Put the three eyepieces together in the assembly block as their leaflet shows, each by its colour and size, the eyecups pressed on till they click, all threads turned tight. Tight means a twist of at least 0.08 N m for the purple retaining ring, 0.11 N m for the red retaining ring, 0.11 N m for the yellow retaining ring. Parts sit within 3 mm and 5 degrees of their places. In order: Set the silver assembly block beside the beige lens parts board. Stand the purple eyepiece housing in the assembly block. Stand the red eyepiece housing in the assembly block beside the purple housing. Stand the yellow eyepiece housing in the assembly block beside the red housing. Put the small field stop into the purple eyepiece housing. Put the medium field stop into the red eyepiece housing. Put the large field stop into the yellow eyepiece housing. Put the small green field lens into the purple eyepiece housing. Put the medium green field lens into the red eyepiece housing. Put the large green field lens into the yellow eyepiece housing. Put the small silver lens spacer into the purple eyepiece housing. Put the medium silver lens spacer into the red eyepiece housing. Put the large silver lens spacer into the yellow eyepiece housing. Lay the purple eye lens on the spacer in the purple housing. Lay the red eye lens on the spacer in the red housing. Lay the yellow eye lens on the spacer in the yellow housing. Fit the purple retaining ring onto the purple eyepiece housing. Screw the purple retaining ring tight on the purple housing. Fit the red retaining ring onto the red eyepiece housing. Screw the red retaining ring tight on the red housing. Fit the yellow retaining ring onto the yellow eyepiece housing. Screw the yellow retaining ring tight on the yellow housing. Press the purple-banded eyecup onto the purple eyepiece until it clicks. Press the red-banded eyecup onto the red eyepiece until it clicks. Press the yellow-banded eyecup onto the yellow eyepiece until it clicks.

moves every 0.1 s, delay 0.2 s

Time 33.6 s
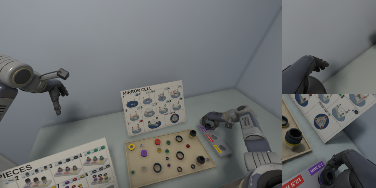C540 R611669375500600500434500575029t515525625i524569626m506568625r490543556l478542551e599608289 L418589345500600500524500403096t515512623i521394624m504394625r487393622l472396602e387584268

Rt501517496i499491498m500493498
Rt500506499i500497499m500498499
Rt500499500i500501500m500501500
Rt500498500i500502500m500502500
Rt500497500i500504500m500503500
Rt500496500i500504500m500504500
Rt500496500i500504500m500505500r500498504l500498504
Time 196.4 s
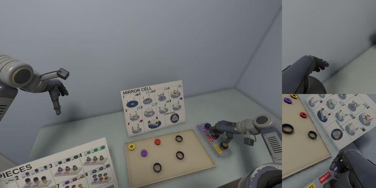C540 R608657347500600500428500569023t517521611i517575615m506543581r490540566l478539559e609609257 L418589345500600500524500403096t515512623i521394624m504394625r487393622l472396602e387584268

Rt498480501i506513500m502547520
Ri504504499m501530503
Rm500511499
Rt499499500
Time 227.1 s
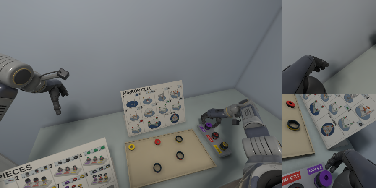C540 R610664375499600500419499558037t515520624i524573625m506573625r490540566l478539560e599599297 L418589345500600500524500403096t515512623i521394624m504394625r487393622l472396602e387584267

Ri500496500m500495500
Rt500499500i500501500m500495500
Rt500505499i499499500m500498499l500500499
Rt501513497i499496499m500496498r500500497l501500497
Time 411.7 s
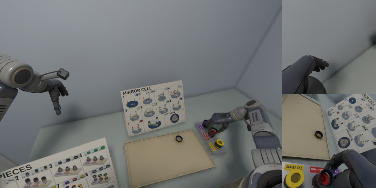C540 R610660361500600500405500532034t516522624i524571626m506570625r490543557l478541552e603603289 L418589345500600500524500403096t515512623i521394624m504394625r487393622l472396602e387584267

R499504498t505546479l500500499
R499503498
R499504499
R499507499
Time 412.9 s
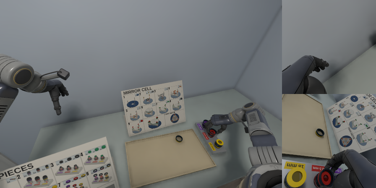C539 R611664363500600501405500532033t516522624i524570625m506569624r490542556l478541551e602602292 L418589346500600500524500403096t515512623i521394624m504394625r487393622l472396602e388584269

R500515498
hold
R500511498t504544481i497477493m500480493r500501500
R500504498t503540484i497479494m500483494
R500498498499500500500t502537487i498481495m500484495
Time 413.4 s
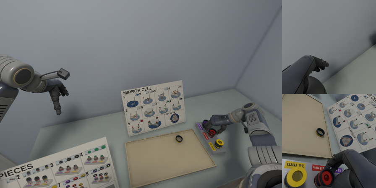C540 R611664362500600501405500532033t516521624i524570625m506569624r490542556l478541551e602603292 L418589346500600500524500403096t515512623i521394624m504394625r487393622l472396602e388584269

R499494498t502534488i498482495m500485495
R499492498t502532490m500485495
Rt503530490i497483495
R499495497t503529491m500485495
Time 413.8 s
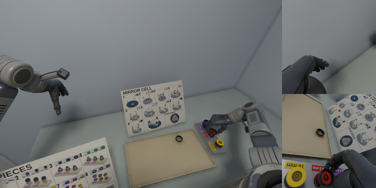C540 R610663361500600500405500532033t515522624i525571626m506570625r490543556l478541551e602603289 L418589345500600500524500403096t515512623i521394624m504394625r487393622l472396602e387584267

Ri497484496m500486495
Rt503528492
R500500499
R500502499
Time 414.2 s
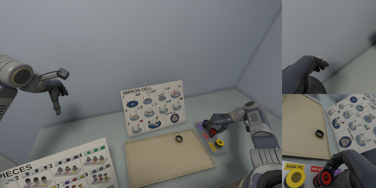C540 R610662361500600500405500532034t516522624i525571626m506570625r490543556l478541551e602603289 L418589345500600500524500403096t515512623i521394624m504394625r487393622l472396602e387584268

R499504499t503528492i497485496m500487495
R499503498
R499501498
hold
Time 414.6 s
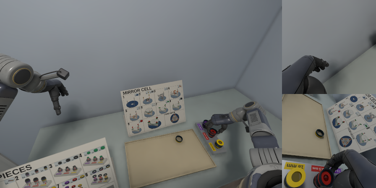C540 R610663361500600500405500532034t516521624i525571626m506569625r490543556l478541551e602603290 L418589345500600500524500403096t515512623i521394624m504394625r487393622l472396602e387584267

hold
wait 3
R499498498
hold
hold
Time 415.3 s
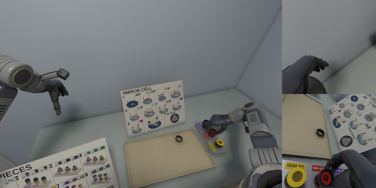C540 R610663361500600500405500532034t517521624i524571626m506569625r490543556l478541551e602603289 L418589345500600500524500403096t515512623i521394624m504394625r487393622l472396602e387584267

Rt501524494i498487497m500489497
Rt500510498i499495499m500495499
Rt500499500i500501500m500501500
Rt500498500i500502500m500502500
Rt500497500i500503500m500503500
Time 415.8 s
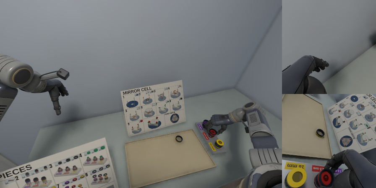C540 R610663361500600500405500532036t516520625i524572626m506570625r490543556l478541551e602603289 L418589345500600500524500403096t515512623i521394624m504394625r487393622l472396602e387584267

Rt500497500i500504500m500504500
Rt500496500i500505500m500506500r500498503l500500502
Rt499498500r500499503l500499503
Ri499501500m501503500r500498507l501498506
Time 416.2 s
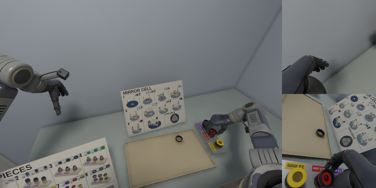C540 R610663361500600500405500532044t516516625i524576626m506575625r490543557l478541551e602603289 L418589345500600500524500403096t515512623i521394624m504394625r487393622l472396602e387584267

Rt499501500
Rr500500504l500500503
Rr500500502l500500502
Rr500500502l500500502
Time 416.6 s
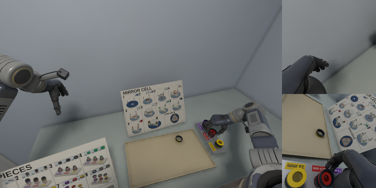C540 R610663361500600500405500532046t515516625i523577626m507578625r490541564l478540557e602603289 L418589345500600500524500403096t515512623i521394624m504394625r487393622l472396602e387584267

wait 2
R497489499t500498500i500502500m500502501r500499501l501500501
R492480498500499500500m500502501
R479479496500497500500m500502500e503505490
R464484495500495500500
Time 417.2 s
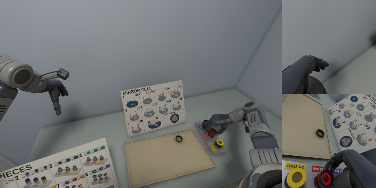C540 R609660361500600500405500532048t515515625i523578626m507578626r490541566l479539559e602604288 L418589345500600500524500403096t515512623i521394624m504394625r487393622l472396602e387584267

R455490494500493500500
R452496495500493500500
R451499495500493500500
R451500494500493501500e490512498
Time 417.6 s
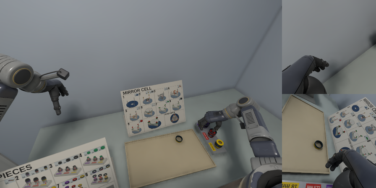C540 R594655359500600500403500523050t515514625i523579626m507580625r490540566l479539559e600610283 L418589345500600500524500403096t515512623i521394624m504394625r487393622l472396602e387584268

R451500494500492501500
R453502494500493501500
R460510494500494500500
R468518496500495500500
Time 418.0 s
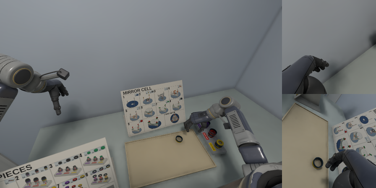C540 R572655357500600500401500512050t515514625i523579626m507580625r490540566l479539559e595616282 L418589345500600500524500403096t515512623i521394624m504394625r487393622l472396602e387584267

R479522497
R490523498500499501500
R497520499
R499515499
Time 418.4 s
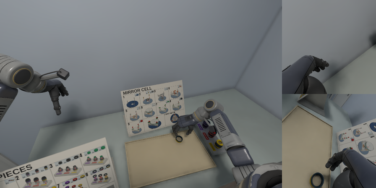C540 R560663356500600500400500507050t515514625i523579626m507580625r490540566l479539559e590620282 L418589345500600500524500403096t515512623i521394624m504394625r487393622l472396602e387584267

R500507498
hold
hold
hold
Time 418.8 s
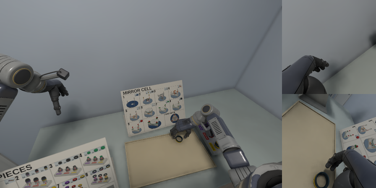C540 R560669356500600500400500506050t515514625i523579626m507580625r490540566l479539559e589621282 L418589345500600500524500403096t515512623i521394624m504394625r487393622l472396602e387584267

R500506500
R500512500500500499500
R500512499e500499501
R501509498
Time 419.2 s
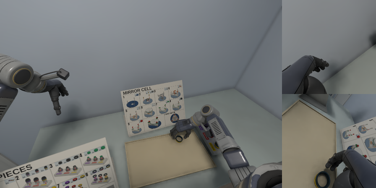C540 R560671356500600500400500506050t515514625i523579626m507580625r490540566l479539559e589621282 L418589345500600500524500403096t515512623i521394624m504394625r487393622l472396602e387584268

R501504499
hold
hold
Rt500505500i500495500m500496500
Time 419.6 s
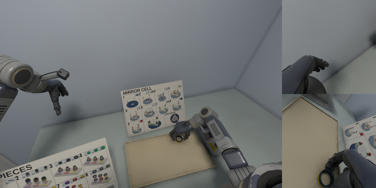C540 R560674356500600500400500506050t515514625i523579626m507580625r490540566l479539559e589621282 L418589345500600500524500403096t515512623i521394624m504394625r487393622l472396602e387584267

Rt500506500m500495500
Ri500494500m500495500
Rt500505500i500493500m500495500
Rt500504500i500494500m500495500
Rt500499500i500498500m500495500
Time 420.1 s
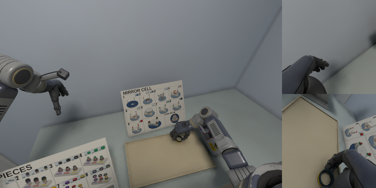C540 R560674356500600500400500506039t515520625i524573626m507574625r490540566l479539559e589621282 L418589345500600500524500403096t515512623i521394624m504394625r487393622l472396602e387584267

Rt500501499i500497499m500499500
R500500499t500508498i500495498m500498499
Rt501515497i499493498m500497498r500500497l500500497
Rt501518497i499492498m500494498
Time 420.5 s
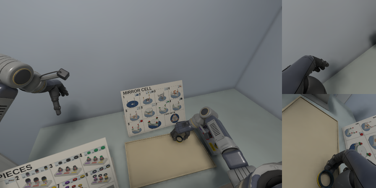C540 R560674356500600500400500506037t515519624i524570626m507572625r490540566l479539559e589621282 L418589345500600500524500403096t515512623i521394624m504394625r487393622l472396602e387584267

Rr500500497
Rt502516497i499491498r500500497l501500498
Rt502515497r500500497l501501498
Rl501501498
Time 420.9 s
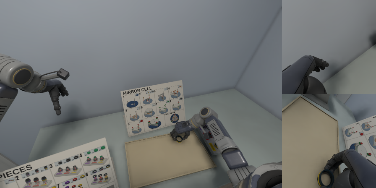C540 R560674356500600500400500506035t515521624i524571625m507572625r490540562l479539556e589621282 L418589345500600500524500403096t515512623i521394624m504394625r487393622l472396602e387584267

Rr500500497l500500498
R500498499
R500493499r500501497l500500498
R500487499
R500479499
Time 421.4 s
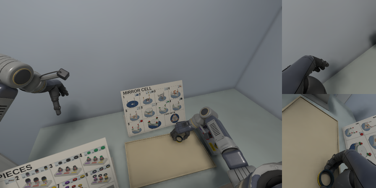C540 R560674356500600500400500506035t515521624i524571625m507572625r490540559l479540554e589621282 L418589345500600500524500403096t515512623i521394624m504394625r487393622l472396602e387584267

R502473498m499494498r499501499l500501499
R509468497
R517467495
R530475491500501500500r500501499l500501499
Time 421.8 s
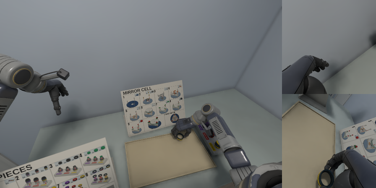C540 R561664355500600500400500506035t515521624i524571625m506571625r490541557l479541552e591619282 L418589345500600500524500403096t515512623i521394624m504394625r487393622l472396602e387584267

R542485489500502500500e516491491
R547493488500502501500e517490491
R549497487500502500500
R549499487500503500500
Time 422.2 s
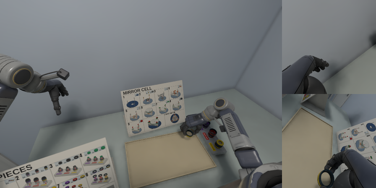C540 R576655352500600500400500508035t515521624i524571625m506571625r490542556l478542551e598616278 L418589345500600500524500403096t515512623i521394624m504394625r487393622l472396602e387584267

R547500488
R544500488499502500500
R540500489500502499500
R534501491500502499500
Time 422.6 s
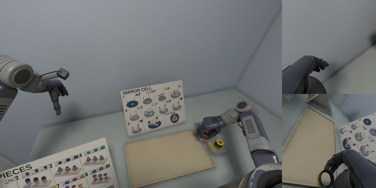C540 R597655347499600500401499512035t515521624i524571625m506571625r490542556l478542551e603612276 L418589345500600500524500403096t515512623i521394624m504394625r487393622l472396602e387584268

R527503493
R517506495
R509508496
R504505498
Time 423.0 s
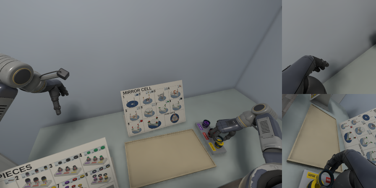C540 R611656344500600500401500514035t515521624i524571625m506571625r490542556l478542551e605608276 L418589345500600500524500403096t515512623i521394624m504394625r487393622l472396602e387584268

hold
hold
hold
R499502498t503527493i498485497m500489497r500501501l500499501
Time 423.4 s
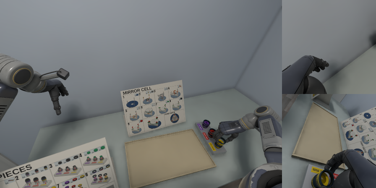C540 R613658343500600500401500514035t515521624i524571625m506571625r490542556l478542551e606608276 L418589345500600500524500403096t515512623i521394624m504394625r487393622l472396602e387584268

R499504498t505541484i497478493m500482493
R499505499t506546480i497475492m500479492r500501500
R499505499t506546479i497474491m499478491l501500499
R499505499
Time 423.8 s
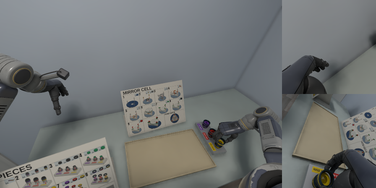C540 R613660343500600500401500514034t515522624i524570626m507571625r490543557l478541552e605608276 L418589345500600500524500403096t515512623i521394624m504394625r487393622l472396602e387584268

R499504499i496473491
R499505499l500501500e501498500
R499507499
R499509498500501500500
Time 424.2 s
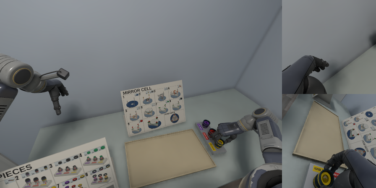C540 R613661344500600500401500514033t515522624i525570626m505570625r490543556l478541551e605608277 L418589345500600500524500403096t515512623i521394624m504394625r487393622l472396602e387584268

R499512498
R500514499
R499516499
hold
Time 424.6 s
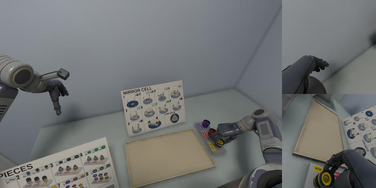C540 R613662344500600501401500515032t515522624i526569625m505570624r490543556l478542551e606608278 L418589346500600500524500403096t515512623i521394624m504394625r487393622l472396602e388584269

hold
R500513499
hold
hold
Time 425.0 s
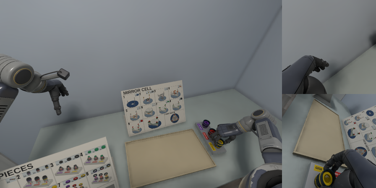C540 R613664344500600501401500515032t515521624i526568625m505569623r490543556l478542551e605609278 L418589346500600500524500403096t515512623i521394624m504394625r487393622l472396602e388584269

R500505499t505544481i495478492m501482493r500500499
R500499499t504540485i495480494m501484495
R500496499t503536487i495482494m501486495
R500493499t503534489i496483495m501486496
Rt503531490i496483495m501486495
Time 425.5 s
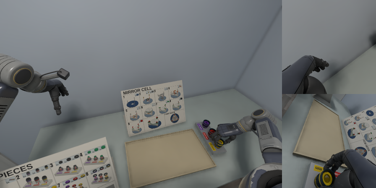C540 R613663344500600500401500515033t515521624i526569626m505570624r490543556l478542551e605609277 L418589345500600500524500403096t515512623i521394624m504394625r487393622l472396602e387584268

R499495498t503530491i497484495m500487495
Rt503529491
Rt503529492i497485496
Rt502524494i497487497m501490497
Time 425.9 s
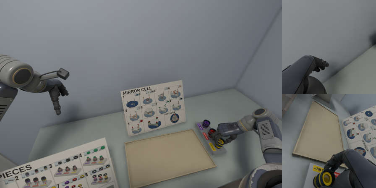C540 R613661343500600500401500515034t515521624i525569626m505570625r490543556l478542551e605608276 L418589345500600500524500403096t515512623i521394624m504394625r487393622l472396602e387584268

R499500499
R499502499i498488497
R499505499t502523494
hold
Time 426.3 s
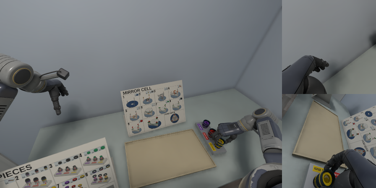C540 R612662343500600500401500515034t515521624i525569626m506570625r490543556l478542551e605609276 L418589345500600500524500403096t515512623i521394624m504394625r487393622l472396602e387584267

hold
R500500499t502526493i497487496m500488496
hold
Rt502520495i498490497m500491497
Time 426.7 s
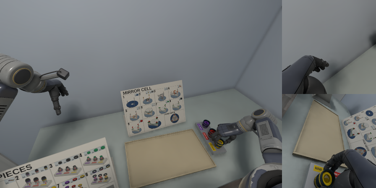C540 R612663344500600500401500515034t515521624i525569626m506571625r490543556l478542551e605609276 L418589345500600500524500403096t515512623i521394624m504394625r487393622l472396602e387584268

Rt501507499i499497499m500497499
Rt500499500i500501500m500501500
Rt500498500i500502500m500502500
Rt500497500i500503500m500503500
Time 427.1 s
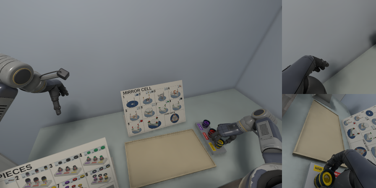C540 R613663344500600500401500515035t515520624i525570626m505571625r490543556l478542551e605609276 L418589345500600500524500403096t515512623i521394624m504394625r487393622l472396602e387584268

Rt500496500i500504500m500504500
Rt500496500i499507500m501505500r500498504l501498503
Rt500499500i499505500m501503500r500499504l500499503
R499499498r500498507l500499504
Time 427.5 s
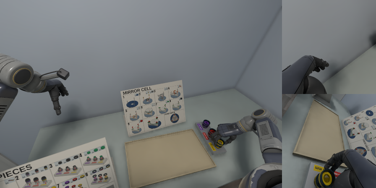C540 R613663343500600500401500515043t515516624i525574626m505575625r490543556l478542551e605609276 L418589345500600500524500403096t515512623i521394624m504394625r487393622l472396602e387584268

Ri499500500l500499502
Rr500500504l501498504
Rr500500502
Rr500500502l501499504
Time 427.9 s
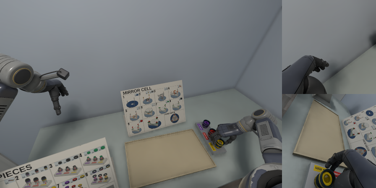C540 R612663343500600500401500515046t515516624i524578626m506577625r490541563l478540555e605609276 L418589345500600500524500403096t515512623i521394624m504394625r487393622l472396602e387584268

Rl500500502
Rr500500502
R500497499t500496500i500504500m500505500
R499489499t500493500i500507500m500507500
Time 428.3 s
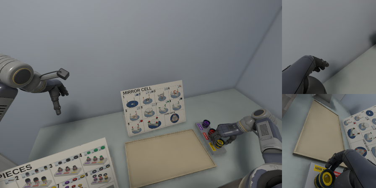C540 R612663343500600500401500515046t515516624i524578626m506577625r490541565l479539559e605609276 L418589345500600500524500403096t515512623i521394624m504394625r487393622l472396602e387584268

R498480499
R495470498
R490463498
R482462498e504497495
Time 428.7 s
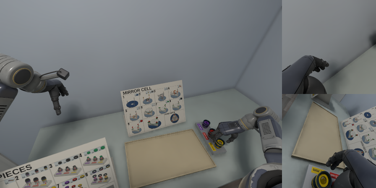C540 R611655343500600500401500515059t515510624i524584626m506584625r490541566l479539559e606608275 L418589345500600500524500403096t515512623i521394624m504394625r487393622l472396602e387584268

R476467498e502499496
R476476497e502499496
R481484498e504497496
R489492498e503497498
